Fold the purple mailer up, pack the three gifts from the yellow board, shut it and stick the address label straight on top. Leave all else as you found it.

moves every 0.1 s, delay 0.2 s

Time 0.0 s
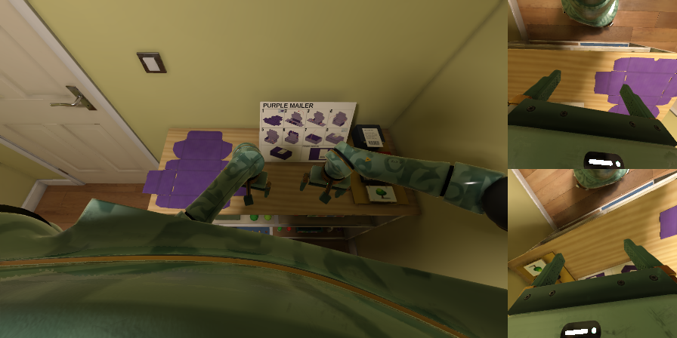C562 R557665316500600500402500522110e603574274 L496668319500600500403500522110e451611261

hold
R499500499500501501500
R494501496499503503500
R486502491498506508500e502504495
R476502486497511513500e504505492
R467501482496517518500e506508488
R459498479494523523500e507510484
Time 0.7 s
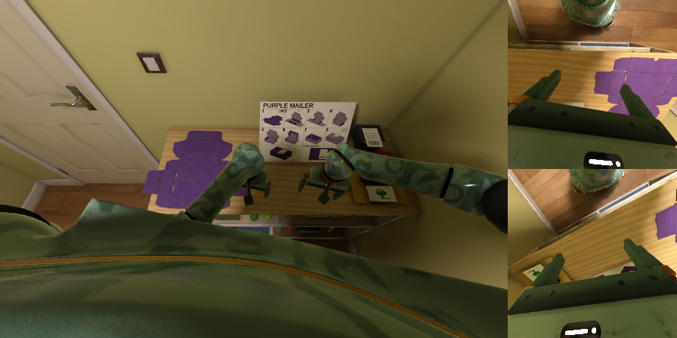C562 R554665314495600498404496526110e604575273 L496668319500600500403499522110e451611261

R454492478491529528500e509511480
R451484480488534531500e510512477
R451476485484540534500e511513473
R456468492480544536500e511513470
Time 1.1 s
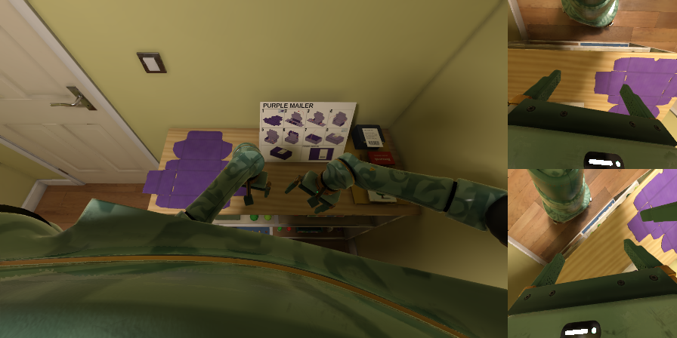C562 R538664306464593497422472555110e606579267 L496668319500600500403500522110e451611261

R466462501476549537500e511512467
R479459510472552537500e512510465
R496459518470554538500e512508464
R513464523468556538500
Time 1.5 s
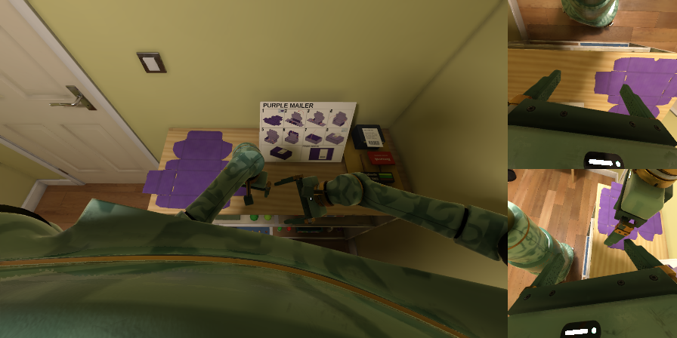C562 R520652303425565511488470595110e611584255 L496668319500600500403500522110e451611261

R529473524466556537500
R543483521465556536500
R553494516466555534500
R560504507468553531500e508497466
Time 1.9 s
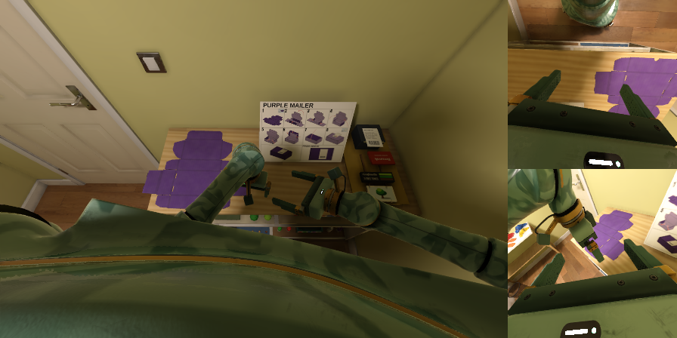C562 R524638311423538552562526574110e616585241 L496668319500600500403500522110e451611261

R562512497470550528500e508495469
R560516488473546524500e507493473
R555519481476542520500e506494476
R549519476479538516500e505493480
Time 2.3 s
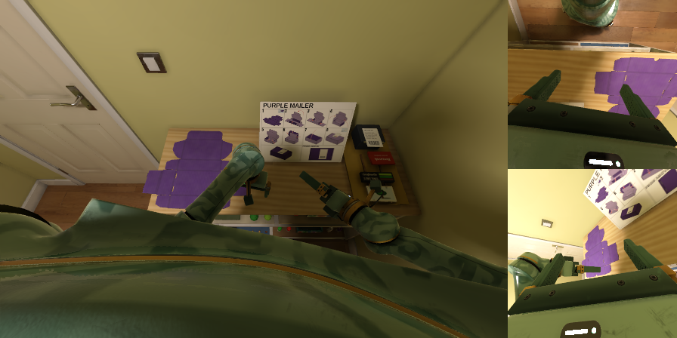C562 R547638314458542580565575495110e619584228 L496668319500600500403500522110e451611261

R540518475483531512500e504494484
R533514476486526508500e503494487
R524510479489520506500e502496490
R517507484492514504500e502496493
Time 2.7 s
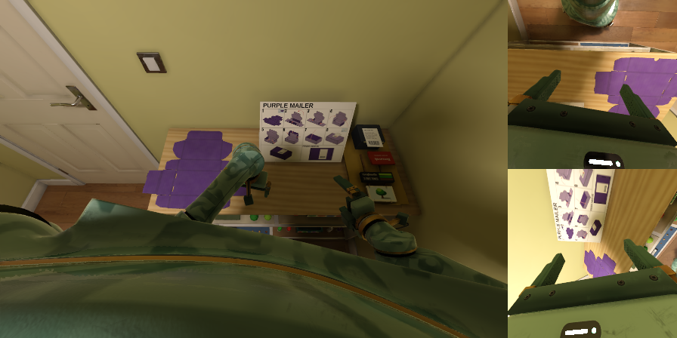C562 R567646305489560579529578445110e622581219 L496668319500600500403500522110e451611261

R510504491495508502500
R504502496
hold
hold
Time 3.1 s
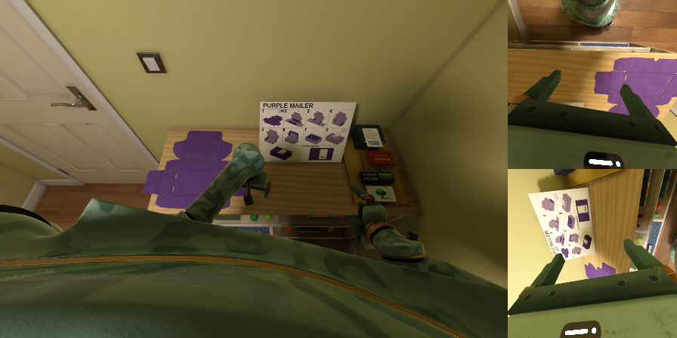C562 R575649299500569572510572431110e623579216 L496668319500600500403500522110e451611261

hold
hold
Re503497507
Re505495511
R498498502500503502460 L497492502502500500460
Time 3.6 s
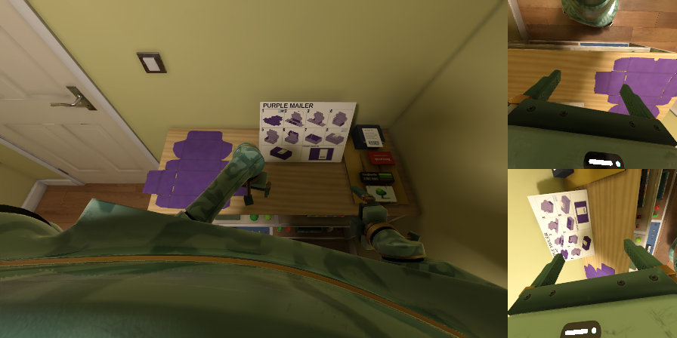C562 R575650298501569572510572431110e623579216 L496668319500600500403499522110e451611261

R495495504499509505460 L490477508505500499460
R491493504498514508460 L485466512508500498460
R490492505497516510460 L483462514509500498460
R490492506497516510460 L483462515509500498460
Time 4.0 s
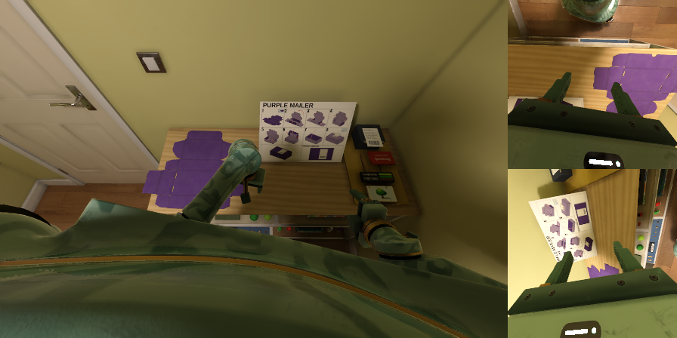C562 R574648299504570571501571430066e623579219 L493661321501600505403500522070e450612260

R491492507498516510463 L483461516510500498463e491500499
R491492507498516509500 L483461515510500498500e491500500
R490492506498516509500 L483461515509500498500e495500502
R490492506497516509500 L483462514509500498500
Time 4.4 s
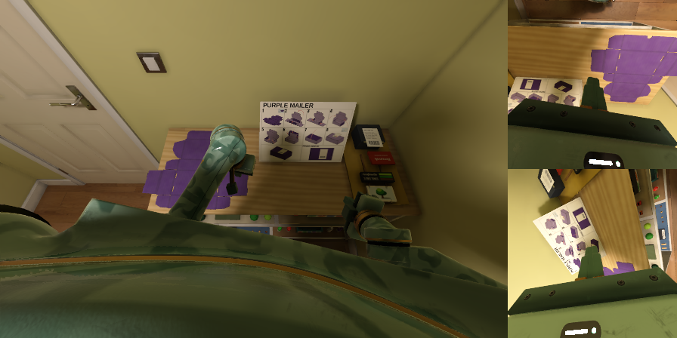C562 R570645302509573567474567430000e619585220 L487645327504598519403500523000e447612257

R491492506497516510500 L483461515509500498500
R491492506498516510500 L486469512508500499500
R490492506498516509500 L493483507
R490492506498516509500
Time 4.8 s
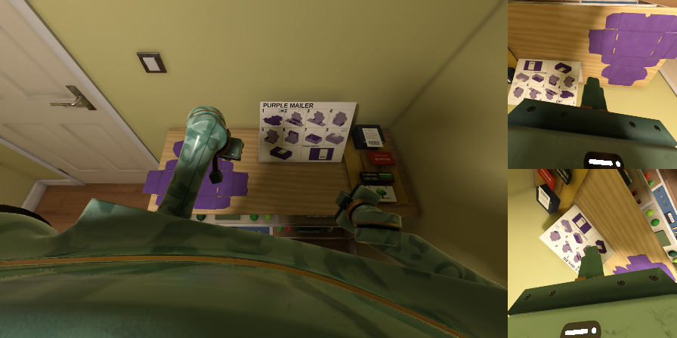C562 R566642305514578562450559437000e612592222 L480629333508595531403501523000e446612258

R491492506497516509500
R491493506497516510500
R491493506498515509500
R490492506498516509500
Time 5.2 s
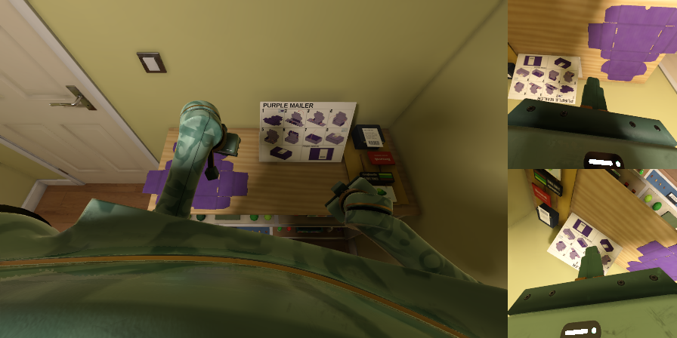C562 R562638307517582555429549449000e603599224 L479627334508594533403500523000e446612259

R490492506498516509500
R490492506498516510500e473512509
R491492506498516510500e472510509
R491492507497516509500
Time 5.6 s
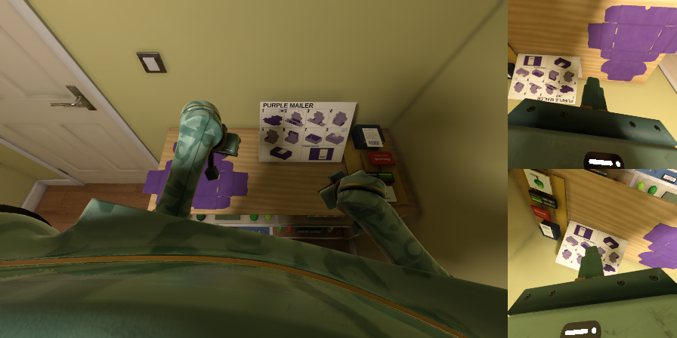C562 R558636310517586549413536466000e591606226 L479627334508594533403500523000e446612259

R490493506497516509500
R490492506498515509500
R491492506498516509500
R491492506498516510500
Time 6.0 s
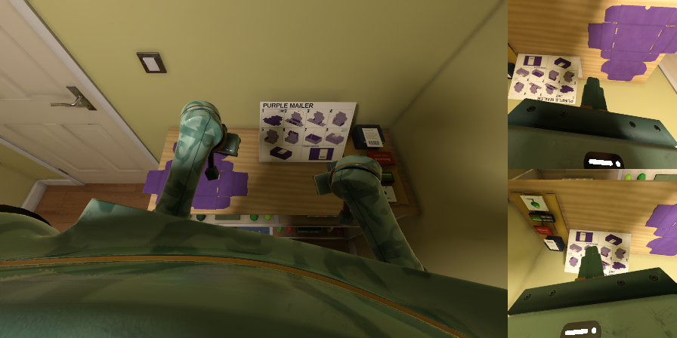C562 R554632313515590542403522487000e578610230 L479627334508594533403500523000e446612259

R490492506498516510500
R490492506498516509500
R490492506497516509500e468499512
R493494505498512507500e476498510
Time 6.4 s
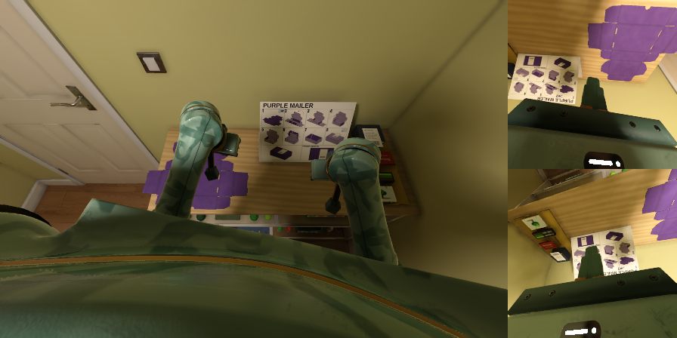C562 R550629315511593536401508509000e564612234 L479627334508594533403500523000e446612259

R496496503499507504500e487498505
Re496499501
hold
hold
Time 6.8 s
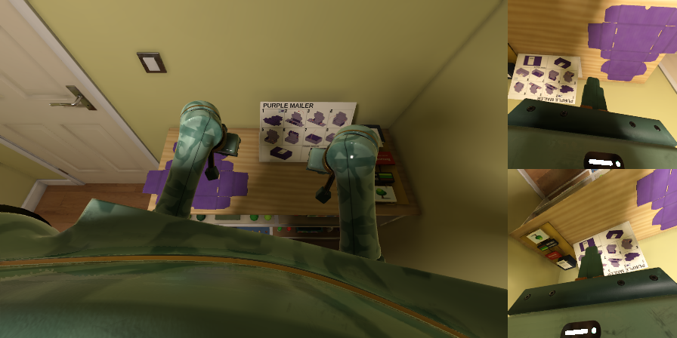C562 R548627317508594532403500524000e554612237 L479627334508594533403500523000e446612259

hold
Re513501503
Re522500505
hold
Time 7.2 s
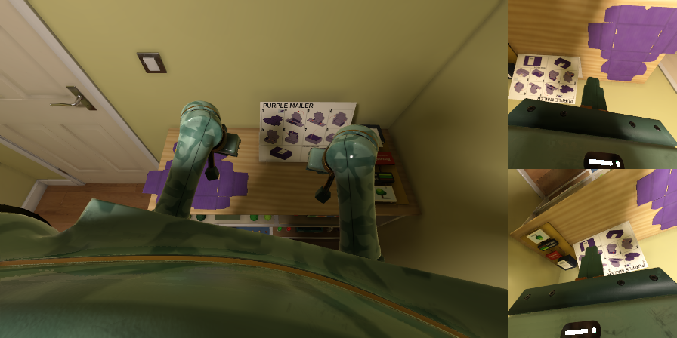C562 R548627317508594532403500524000e554611238 L479627334508594533403500523000e446612259

hold
hold
hold
B500502501
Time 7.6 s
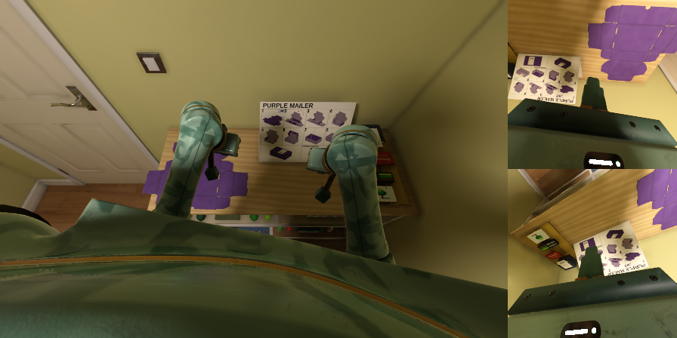C562 R548627317508594532403500524000e559611239 L479627334508594533403500523000e446612259

B500508504
B499516509
L497500500 B499524514
B498532518
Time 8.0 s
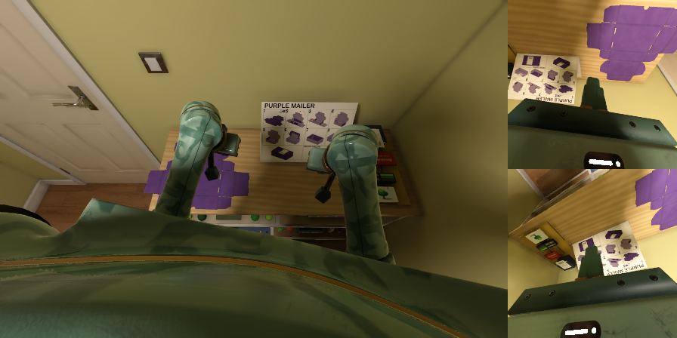C562 R548627317508594532403500523000e559611239 L479627334507594534403500523000e446612259

B498538521
B497543524
B497546525
B497547526
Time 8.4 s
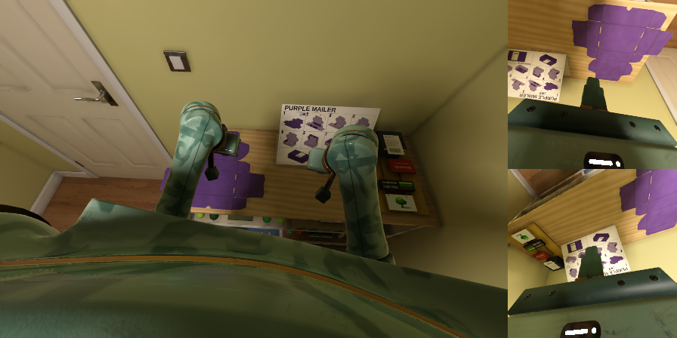C562 R548627317508594532403500523000e561611238 L479627334508594533403500523000e448612259

B497546526
B497544525
B498541522
B499535519
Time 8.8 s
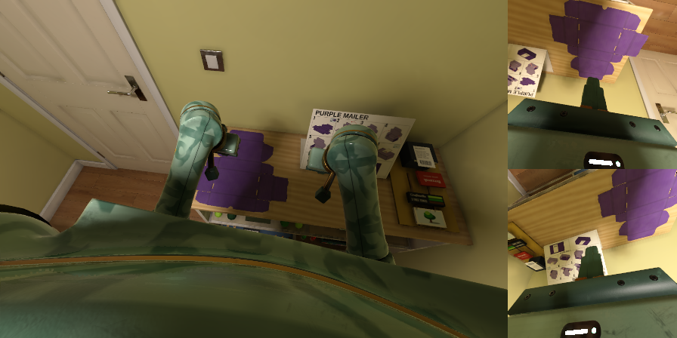C562 R548627317508594532403500523000e562611238 L479627334508594533403500523000e449612259

R502500500 B499528515
B499520511
B499511506
hold
